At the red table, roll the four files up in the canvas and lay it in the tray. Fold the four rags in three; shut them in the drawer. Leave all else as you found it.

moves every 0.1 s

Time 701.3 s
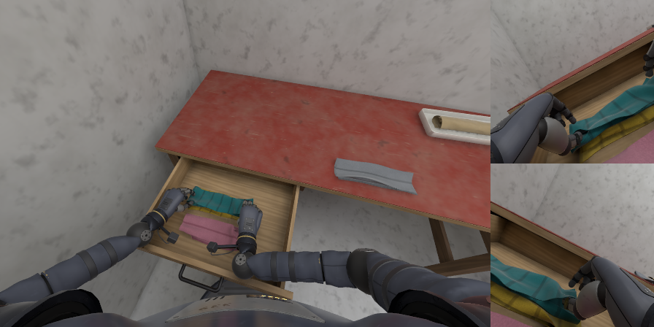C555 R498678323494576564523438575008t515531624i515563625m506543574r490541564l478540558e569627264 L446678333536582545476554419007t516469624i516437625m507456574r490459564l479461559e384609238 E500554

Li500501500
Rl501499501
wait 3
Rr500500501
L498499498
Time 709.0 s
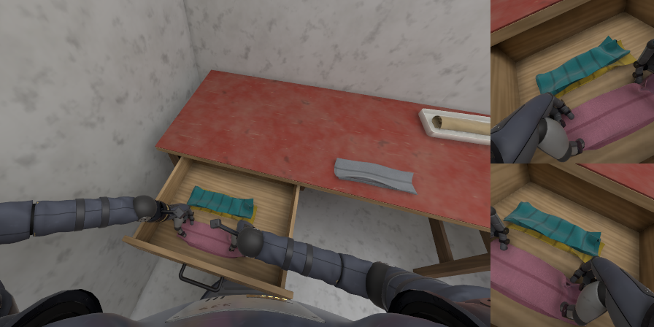C555 R489683294464590476527534590024t515520624i515574625m506543574r490541566l479539560e576628257 L446683306517590459473465410025t515481624i515426625m507456574r490459566l479461559e376582272 E500554

R498501492 L498501493
R499501495 L499501495
hold
hold
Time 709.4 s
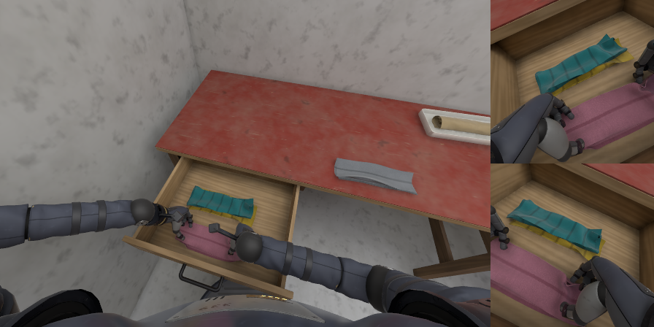C555 R488683292464590476527534590024t515520624i515574625m506543574r490541566l479539560e576628255 L445683304517590459473465410025t515481624i515426625m507456574r490459566l479461559e375582271 E500554

hold
L500497501
L500494502
L501494504
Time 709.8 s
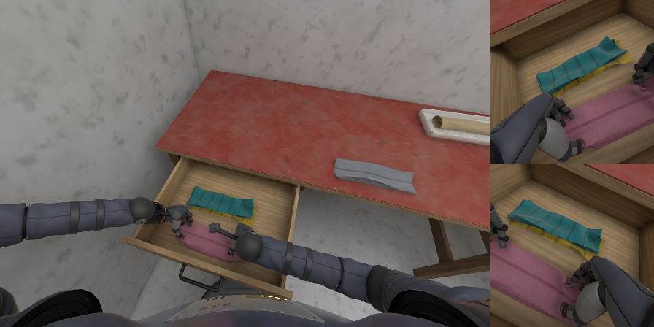C555 R488683292464590476527534590024t515520624i515574625m506543574r490541566l479539560e576628255 L445681305517590459473465410025t515481624i515426625m507456574r490459566l479461559e375581271 E500554

L503496507e502496507
L504498511
L504501512
L503504510
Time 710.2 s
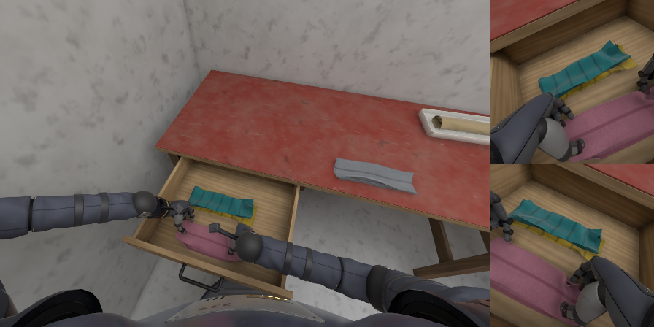C555 R488683292464590476527534590024t515520624i515574625m506543574r490541566l479539560e576628255 L447680309517590459473465411025t515481624i515426625m507456574r490459566l479461559e376580274 E500554

L503506509
L501508506
L501508502
L500506500
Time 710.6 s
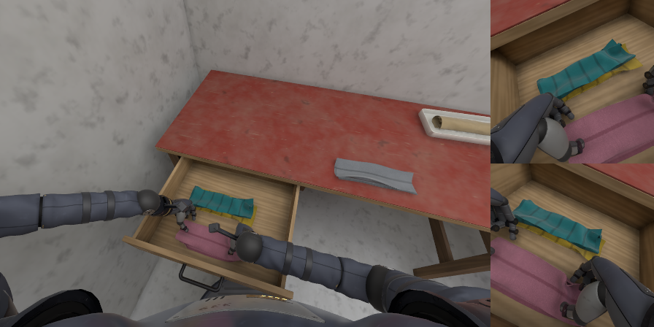C555 R488683292464590476527534590024t515520624i515574625m506543574r490541566l479539560e576628255 L448683311517590459473465411025t515481624i515426625m507456574r490459566l479461559e378582276 E500554

hold
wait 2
L500501499
L500502499
L500503499
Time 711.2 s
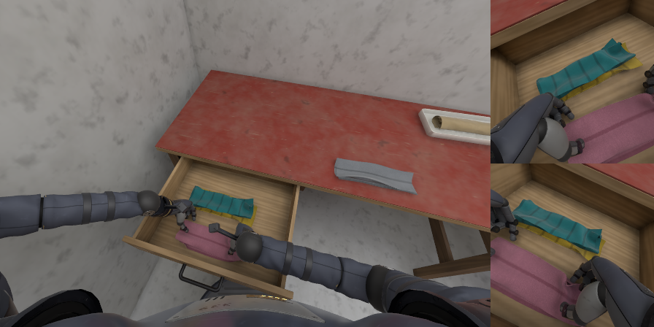C555 R488683292464590476527534590024t515520624i515574625m506543574r490541566l479539560e576628255 L447684311517590459473465410025t515481624i515426625m507456574r490459566l479461559e378582276 E500554

hold
L501502499
hold
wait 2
R500501499 L499502496
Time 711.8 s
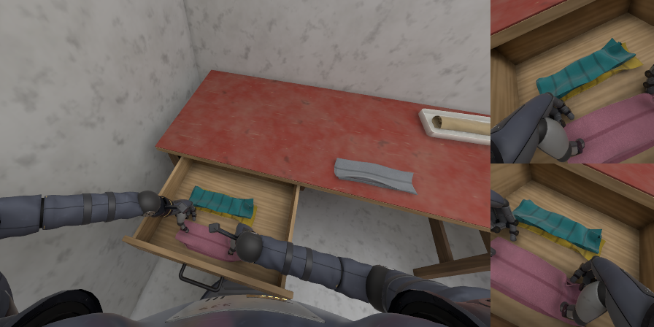C555 R488683292464590476527534590024t515520624i515574625m506543574r490541566l479539560e576628255 L448684311517590460473465410024t515481624i515426625m507456574r490459566l479461559e378582276 E500554

R499501498 L498502494i500499500
R499501497 L497502492
R499501497 L497502491
R499501497 L497502491
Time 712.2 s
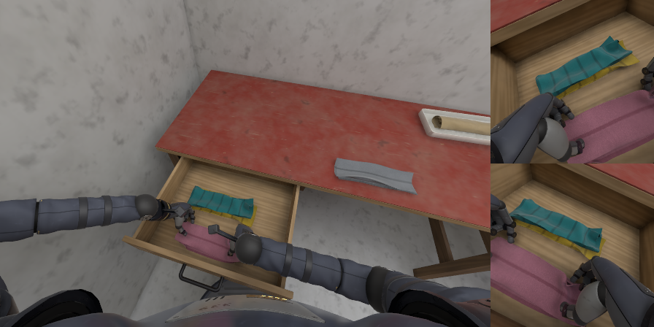C555 R488683291464590476527534590024t515520624i515574625m506543574r490541566l479539560e576628255 L446684308517590460473465410025t515481624i515426625m507456574r490459566l479461559e377582274 E500554

R499501497e501500502 L497502491i500499501
R499502497 L497502492500500500500
R499502498 L497502492
hold
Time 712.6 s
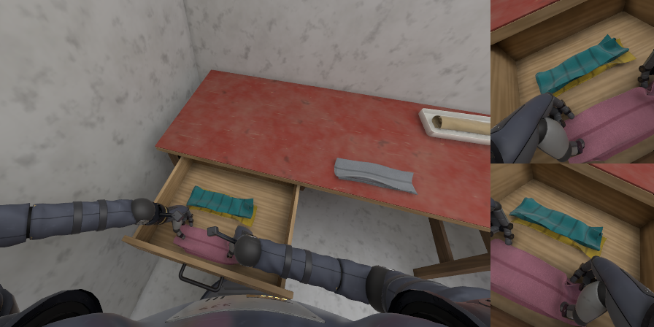C555 R487683289464590476527534590024t515520624i515574625m506543574r490541566l479539560e576628255 L445683305517590460473466410025t515481624i515425626m507456574r490459566l479461559e375582271 E500554

L499503497
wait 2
R500501498 L499503496
R499500496 L498503494i500500499
R499501496 L498503493
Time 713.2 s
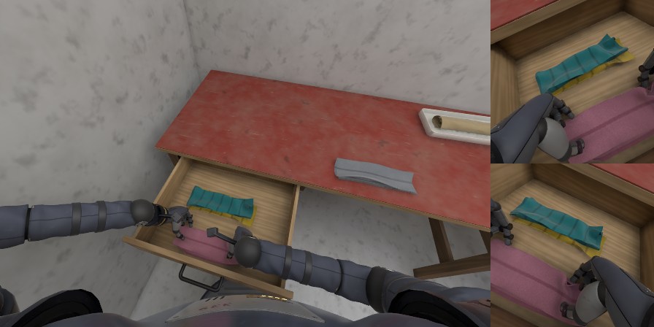C555 R487683289464590476527534590024t515520624i515574625m506543574r490541566l479539560e576628255 L445683304517590460473466410025t515481624i515425626m507456574r490459566l479461559e375582270 E500554

R499501496 L498503493
L499502496
hold
hold
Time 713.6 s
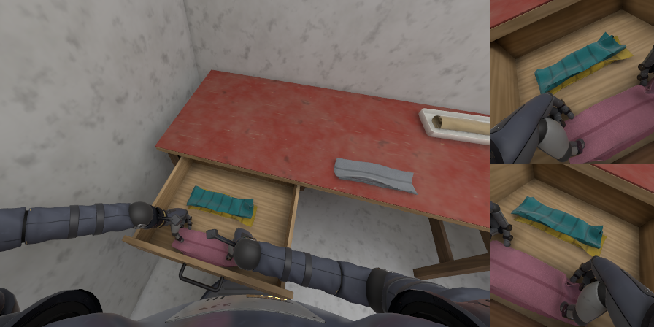C555 R487683288464590476527534590024t515520624i515574625m506543574r490541566l479539560e576629254 L445684302517590460473465410025t515481624i515426625m507456574r490459566l479461559e374582270 E500554

R501500503 L501500502
R502497507 L502497506i499500501
R503492510 L503492510
R505487512 L504486512i500501500
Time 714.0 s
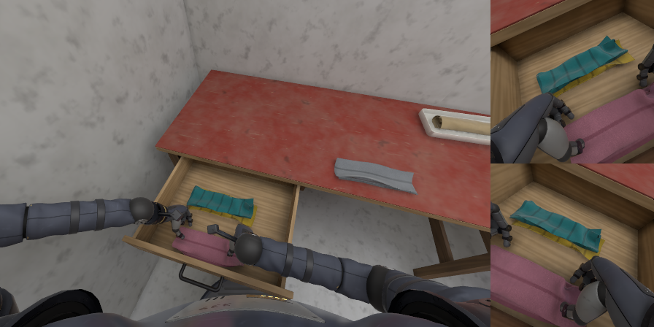C555 R488680291464590476527534590024t515520624i515574625m506543574r490541566l479539560e576628255 L446681305517590460473465410025t515481624i515425626m507456574r490459566l479461559e375581271 E500554

R506481512 L504480512
R507476511 L503475512501500500500
R508473510501500499500e507494512 L503473511
R510473511502500498500 L504473511502500500500
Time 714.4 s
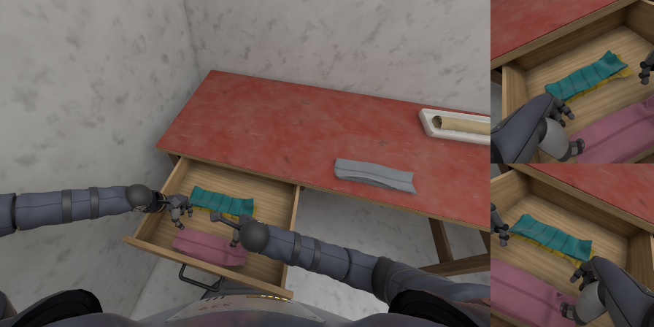C555 R491669296465591478528533590024t515520624i515574625m506543574r490541566l479539560e579626260 L447670311517590461473466410024t515481624i515426625m507456574r490459566l479461559e373576272 E500554

R513475511504499497500 L505474512506500501500
R515476511506499495500 L506476513508500501500
R516477510507500494500 L506477513509500501500e497492500
R516477511507500494500 L505477513509501501500
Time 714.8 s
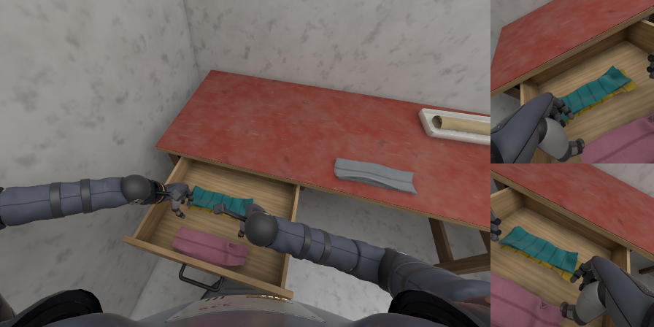C555 R498658301472595486529523593024t515520624i515574625m506543574r490541566l479539560e581624264 L449659317516595472473477406024t515481624i515426625m507456574r490459566l479461559e372573271 E500554

R516477511507499494500 L506477513509501501500
R516477511507499494500e507491512 L506477513510501500500
R516478510507499494500e507490513 L506478512510501501500
R515479510508499494500 L506479511509500501500
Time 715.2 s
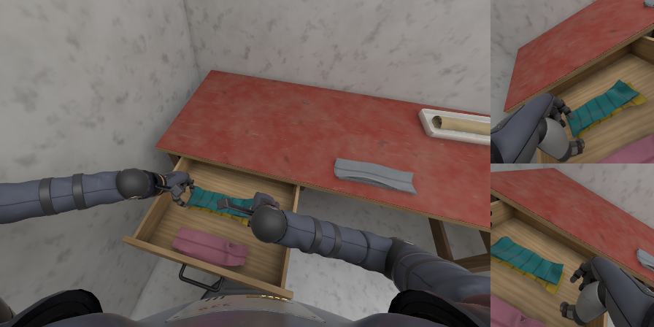C555 R506648306481598496529510595024t515520624i515574625m506543574r490541566l479539560e584621269 L452649323514598486472491404024t515481624i515426625m507456574r490459566l479461559e371571271 E500554

R513482509507500495500 L505481510507500500500
R511485508505500496500 L504484509506500500500
R508489505503500497500 L502489507505500501500
R506493503502500498500 L502493504503501500500
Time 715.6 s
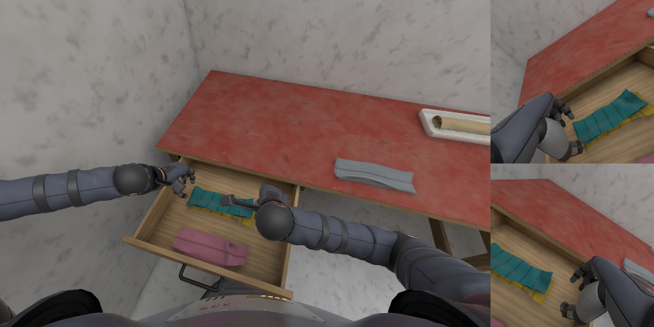C555 R510642309486599503529501596024t515520624i515574625m506543574r490541566l479539560e586618272 L453642326513599495472498404024t515481624i515426625m507456574r490459566l479461559e371570271 E500554

R503497502 L501497502502501500500
hold
hold
hold
B500500497
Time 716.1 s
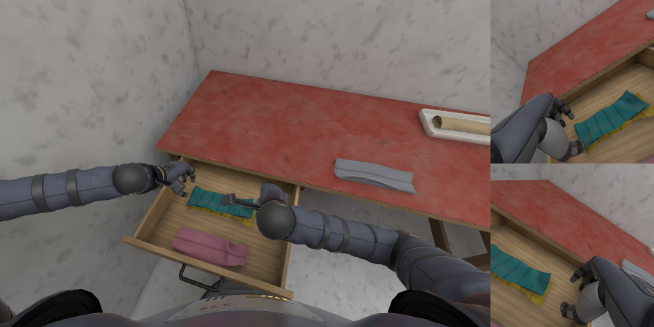C555 R511641310486599503529501596024t515520624i515574625m506543574r490541566l479539560e587618272 L453641327513599496471500404024t515481624i515426625m507456574r490459566l479461559e371570271 E500554

B500500487
B500500472
R501501500 L502501501 B500500457
R502501500 B500500445
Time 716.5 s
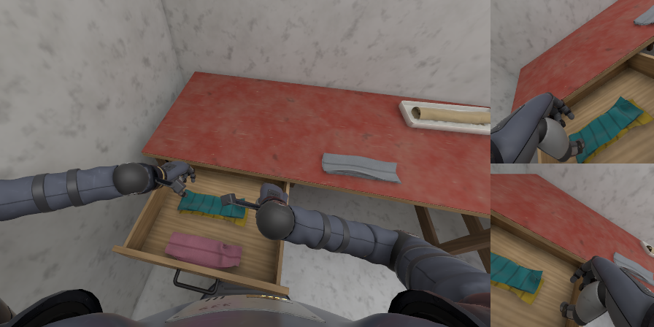C555 R511641310486599503529501596024t515520624i515574625m506543574r490541566l479539560e586618274 L454641327514599496471500404024t515481624i515426625m507456574r490459566l479461559e370570268 E500554

B500500437
B500500431
B500500428
B500500428
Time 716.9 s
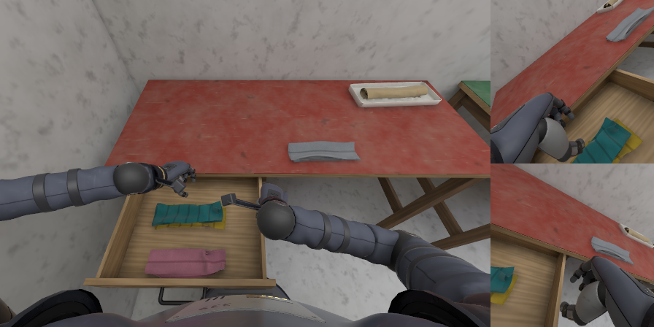C555 R511641310486599503529501596024t515520624i515574625m506543574r490541566l479539560e585618274 L454641327513599496471500404024t515481624i515426625m507456574r490459566l479461559e369570267 E500554

L501501500 B500500431
B500500437
B500500446
L499501499 B500500458
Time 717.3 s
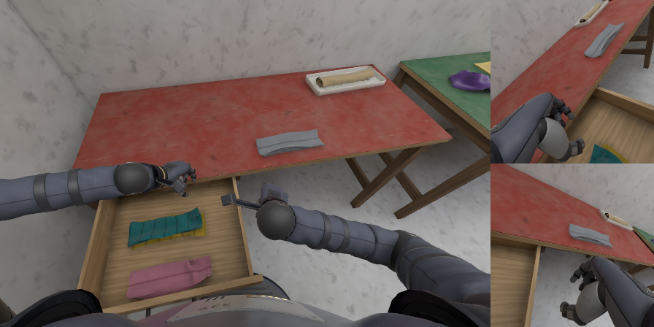C555 R511641309486599503529501596024t515520624i515574625m506543574r490541566l479539560e586618273 L454641327513599496471500404024t515481624i515426625m507456574r490459566l479461559e370570269 E500554

B500500471
B500500485
R499501500 L498501499
hold
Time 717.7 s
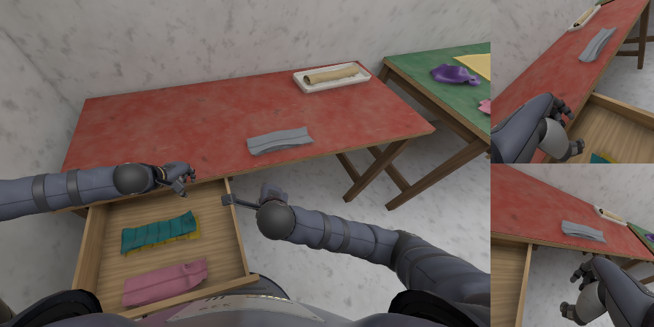C555 R511641310486599503529501596024t515520624i515574625m506543574r490541566l479539560e587618272 L453642327513599496471500404024t515481624i515426625m507456574r490459566l479461559e371570271 E500554

hold
hold
hold
R503501503500499500500t500505500i500496500 L503500502500499500500t500495500i500504500
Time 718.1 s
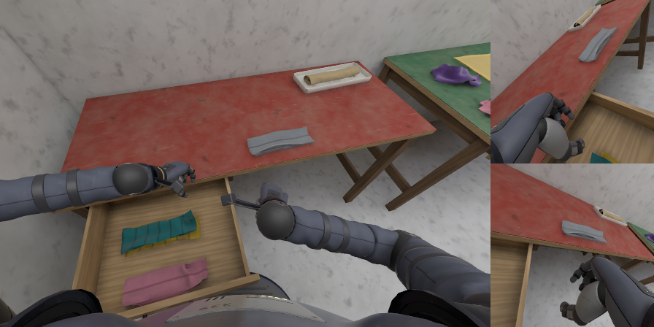C555 R511641310486599503529501596024t515520624i515574625m506543574r490541566l479539560e587618272 L453642327513599496472500404024t515481624i515426625m507456574r490459566l479461559e371570271 E500554

R505500507 L506500504
R508500513501498499500i500496500 L509500508501498501500i500504500
R511499518501496498500t500502500i500497500r500500499 L513499511502496502500t500498500i500503500
R516499523501495498500t501509498i501490498m500500498r500500498l500501498 L517498514502495501500t501490498i501510498m500500498r500500498l500500498
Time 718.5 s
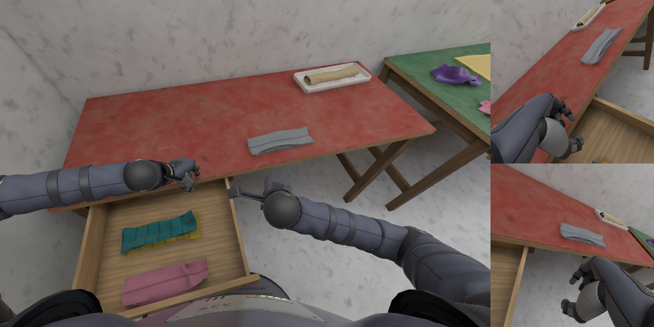C555 R515640316488599504525499597017t515525624i515569625m506543574r490541566l479539560e590615273 L458641331512599498476501403017t515476624i515431625m507456574r490459566l479461559e374572275 E500554

R519499527501494498500t500501500i500497500m500501500r500499500l500501500 L521498516502494501500t500497500i500503500m499500500r500501500l501500500
R521498532502493498500t501509498i501491498m500500498r500500498l500500498e523480506 L524498519502493502500t501491498i501509498m500500498r500500498l500500499
R523498535502493498500t499496501i499504501m500500501r500500501l500500501e524478506 L526498521502493503500t499505501i499495501m500500502r500500501l500500501
R525497536502493498500 L527498522502493502500l500500501
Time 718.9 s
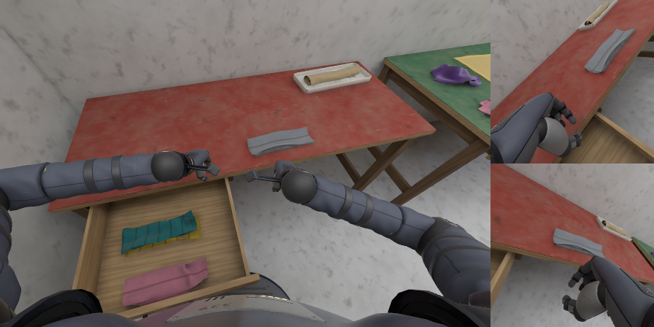C555 R525640330491599505514496599010t516529623i516565625m506543573r490540565l479539559e600607276 L469640339509600502486503401010t515471623i516435625m506457573r490460565l478461559e383577286 E500554

R524497536501492498500 L527497522502492502500
R524497536502492498500 L526497521503492502500e532507526
R524498536502493498500 L526498521503493502500
R524500535502493498500 L527500521502493502500
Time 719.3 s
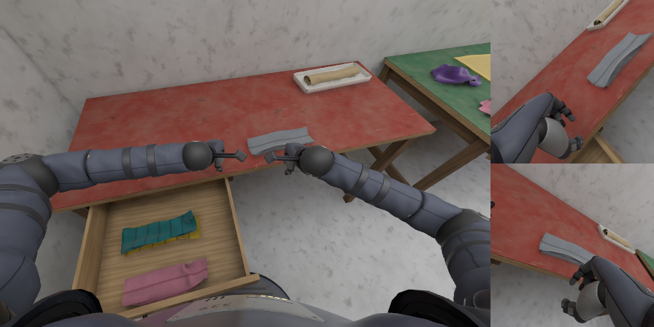C555 R535638347494600506503494600016t515525624i515568625m506544574r490540566l479539560e607599277 L480638349506600506497506400016t515475624i515431625m506456575r490460566l479461560e397581297 E500554

R524502535502493498500 L527501522502493502500
R525504536502494498500 L527503522502493502500
R524505536502494499500e506488505 L526504522502493502500
R524506535503494499500e504489506 L526506521502493502500
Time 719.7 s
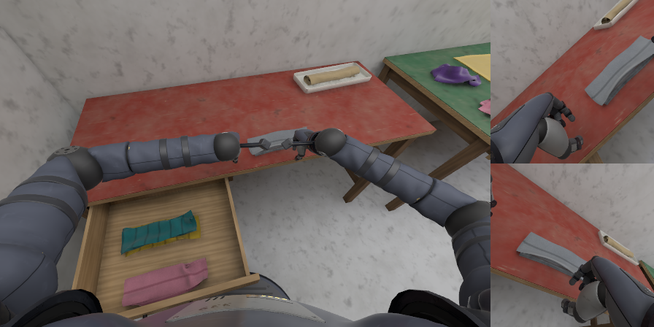C555 R546639363496600508493491599016t515525624i515568625m506544574r490540566l479539560e610594279 L492640359503600509508508401017t515475624i515431625m506456575r490460566l479461560e413584305 E500554

R524506535503494499500e502491506 L527506521503494502500
R524507535502494499500 L527506521503494501500
R523507535502494499500 L526506521502494501500
R521506533503494499500 L524506519501494501500e538499507
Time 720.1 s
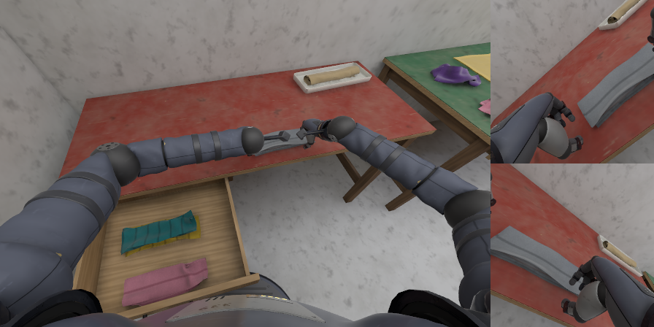C555 R556642378496599511483489598016t515525624i515568625m506544574r490540566l479539560e610591283 L503642368499599511517511402017t515475624i515431625m506456575r490460566l479461560e430586309 E500554

R519505529502495499500 L521505517502495501500
R516504523502496499500 L517504515502496501500
R513503518502497500500 L514504511501496501500
R509503513501498500500 L510503508501497501500
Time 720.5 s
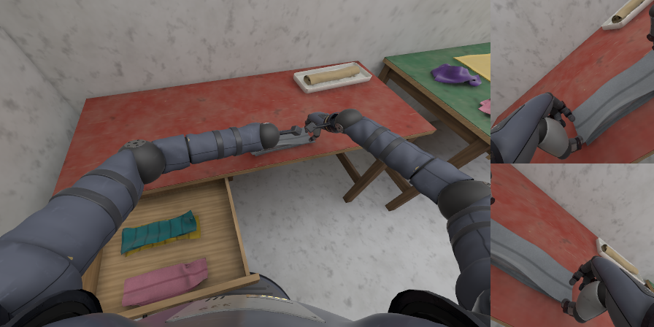C555 R563644388496599513477487596016t515525624i515568625m506544574r490540566l479539560e607589287 L510643375497599513523513404017t515475624i515431625m506456575r490460566l479461560e444586310 E500554

R506502509 L507502505
R503502505
L500501501
hold
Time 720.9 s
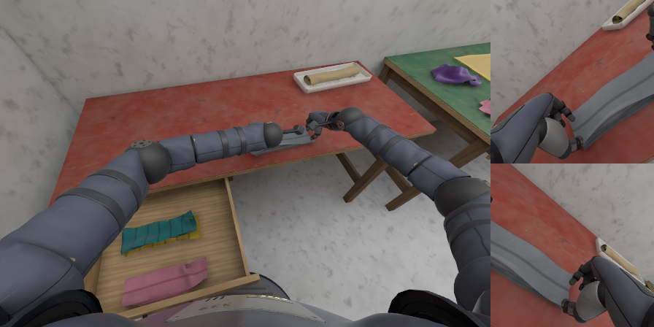C555 R565644390496599513477487596016t515525624i515568625m506544574r490540566l479539560e606588289 L512644376496599513523514404017t515475624i515431625m506456575r490460566l479461560e447586310 E500554

R499500499501499500500
hold
R500501500500500500500
hold
R498501500499500501500 L500502500501500498500
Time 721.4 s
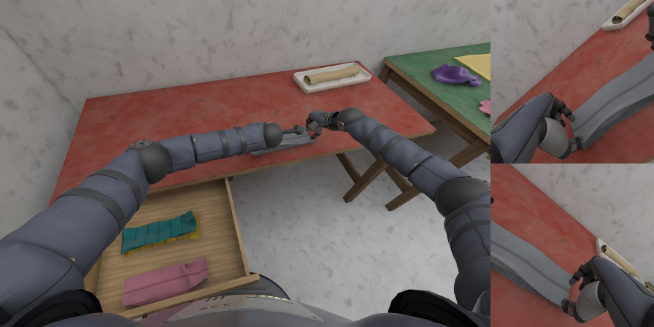C555 R564644390496599513476486596016t515525624i515568625m506544574r490540566l479539560e606588288 L512644376496599513523514404017t515475624i515431625m506456575r490460566l479461560e447586310 E500554

R496502499499500503500 L501503500501500497500
R494504498499499505500 L503504500501500495500
R492506498498499507500 L504504501502501493500
R491506498498499509500 L504506501502501491500
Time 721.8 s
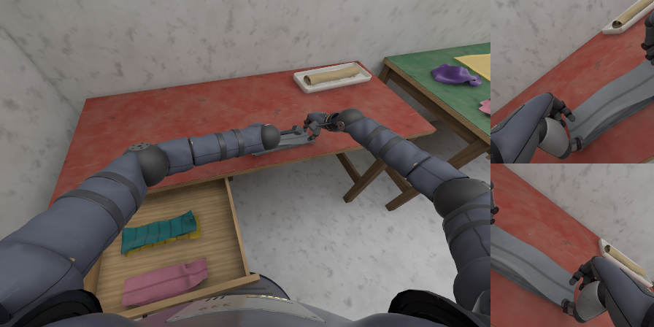C555 R562645389489599511476486596016t515525624i515568625m506544574r490540566l479539560e605589289 L513645376504599516524514404017t515475624i515431625m506456575r490460566l479461560e445587309 E500554

R490507498498499510500 L504508501502501490500
R491511498498499508500 L503511500502501492500
R494513499499499505500 L502513500502501494500
R497513499499499503500 L502513500
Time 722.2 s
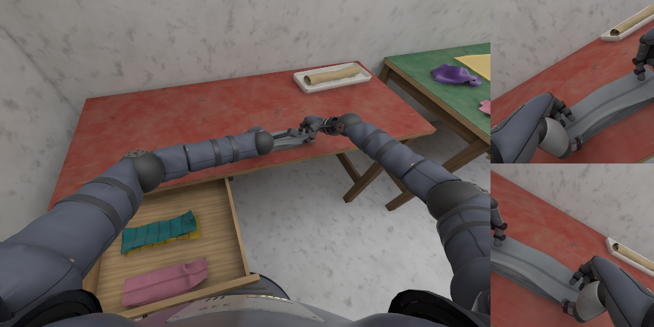C555 R558649388478597508476486596016t515525624i515568625m506544574r490540566l479539560e604591288 L515649376516597518524514404017t515475624i515431625m506456575r490460566l479461560e442591307 E500554

R499511500 L501510500
R500506500 L500506499
hold
L500501500
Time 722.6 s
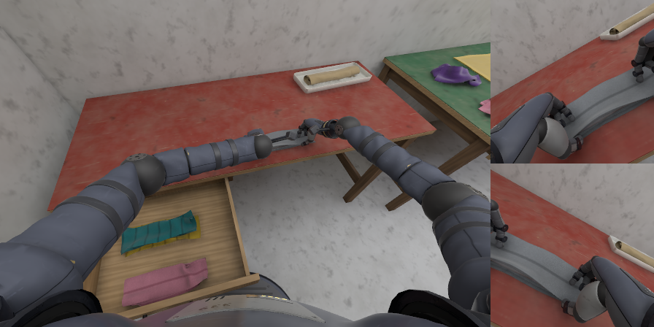C555 R557652388476597508476487596016t515525624i515568625m506544574r490540566l479539560e603593288 L515652376517597518524514404017t515475624i515431625m506456575r490460566l479461560e442593307 E500554

Le500496502
hold
hold
R500499498
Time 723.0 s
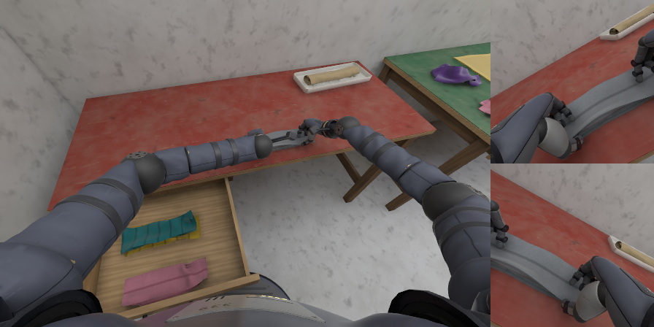C555 R557652388476597508476487596016t515525624i515568625m506544574r490540566l479539560e603593288 L515652376517597518524514404017t515475624i515431625m506456575r490460566l479461560e443592307 E500554

R499497495500500501500
R498497494500500502500
R497498495500500502500e505497498
R494500496499500502500
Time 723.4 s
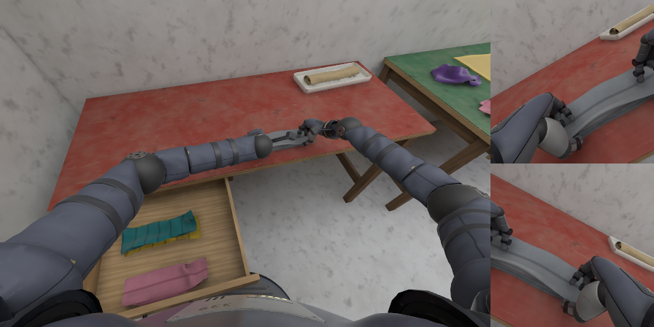C555 R556650386474596508477486596016t515525624i515568625m506544574r490540566l479539560e605592287 L515652376517597518524514404017t515475624i515431625m506456575r490460566l479461560e443592307 E500554

R492502498499499503500
R493504499
R496505499
R498504499
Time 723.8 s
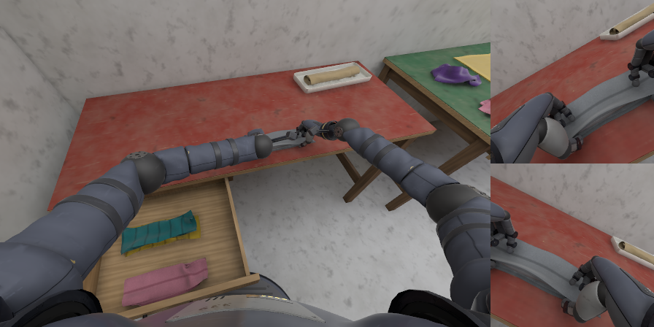C555 R554651386472596507476486596016t515525624i515568625m506544574r490540566l479539560e604592287 L515652376517597518524514404017t515475624i515431625m506456575r490460566l479461560e443592307 E500554

R500503500
hold
hold
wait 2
R500501500 L500502500
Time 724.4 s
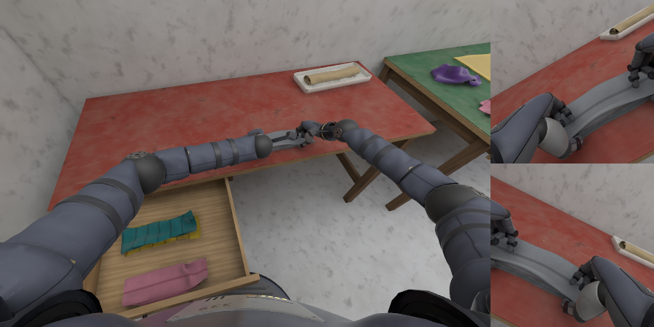C555 R554652386472596507476486596016t515525624i515568625m506544574r490540566l479539560e604593287 L515652376517597518524514404017t515475624i515431625m506456575r490460566l479461560e443592307 E500554

R499502500 L500504500
L500504500
R500502500 L500505500
R500503500 Lt501500500
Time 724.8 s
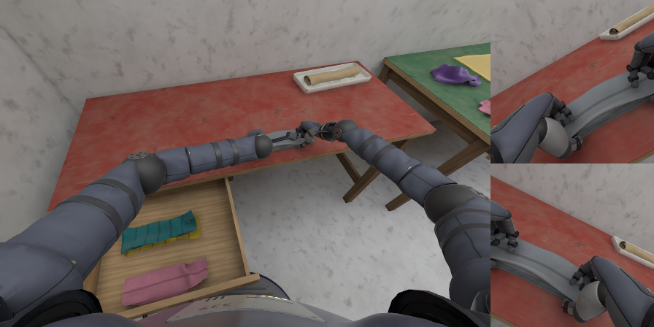C555 R554652386472596507476486596016t515525624i515568625m506544574r490540566l479539560e604593288 L516652377517597518524514404016t514475624i515431625m506456575r490460566l479461560e443592307 E500554

L500504501
hold
Rt500499501
hold
Lt502500501
R500503501t500505500i500496500 L499504501501500500500t501496500i500504500
R500503502502500501500t500506500 L499504502502500500500
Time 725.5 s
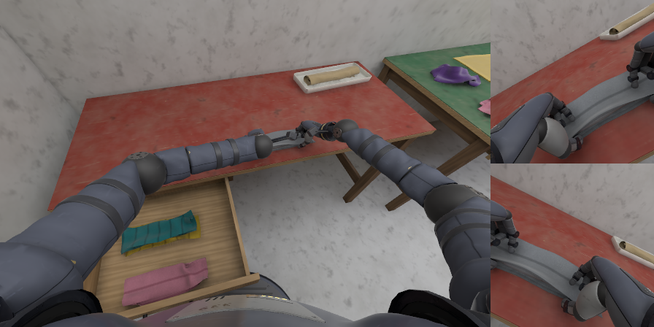C555 R554652386472596507476486596015t515526625i515568625m506544574r490540566l479539560e604593288 L516652377517597519524514404016t515475624i515432625m506456575r490460566l479461560e443592307 E500554

R499503504503500501500i500495500 L499504504503500501500t500495500i500505500
R499503504503500501500t500505500i500495500 L499504504503500501500t500496500i500505500
R499503504504500501500t500505500i500495500 L498504504504500501500i500505500
R499503503505500501500t500505500i501495500 L498504504505500501500t500496500i501505500
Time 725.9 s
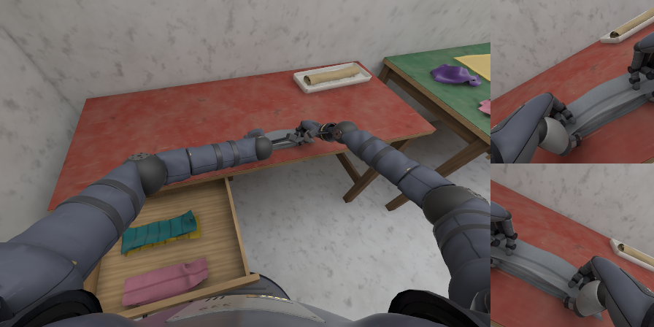C555 R553652388470595511476481595005t516533625i515562626m506544574r490540566l479539560e603594287 L515652378516596523523519405008t516470624i515438625m506456575r490460566l479461560e443592307 E500554

R499502504506500501500t499505500i500495500 L498504504505500502500i501505500
R499502504506500501500t499505500i500495500 L498504504506500502500t499496500i500505500
R499503503509500502500t499505500i500495500 L498503503509500502500t499496500i500505500
R499503502512500503500t500505500i501494500 L498503502512500503500i500505500
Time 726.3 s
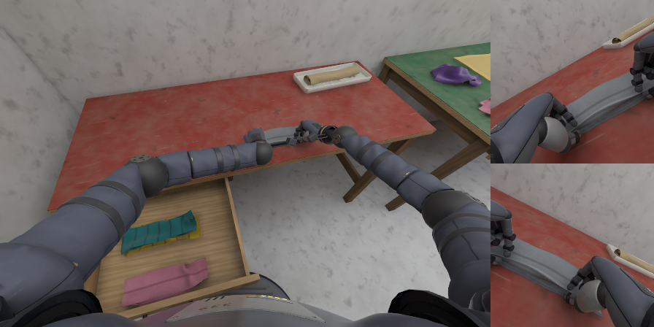C555 R553652389468592521477471593000t515539625i516556626m506544574r490540566l479539560e603596285 L515652380514594533523529407000t516465624i516444626m506456575r490460566l479461560e444594306 E500554

R500502501510500503500t500505500i501494499 L499503502510500503500t500497501i501505500
R500503501t500507499i501493498 L500503501505500501500t500497500i501506499
Ri501492498 Lt500496500i501506498
R499504501t500508497i501491497 L499504501t500495500i501506498
